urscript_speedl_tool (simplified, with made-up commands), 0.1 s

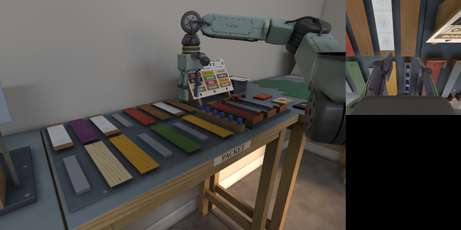R 64 190 719, 0 100 0, 80 0 60, 53. Base. Camera 260, 0 36 93, 100 1 0

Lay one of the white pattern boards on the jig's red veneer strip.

speedl(in_tool([0.159, -0.122, 0.048, 0.00, 0.00, 0.00]), a=5)
rq_move(142)
set_base([0.000, 0.000, 0.00])
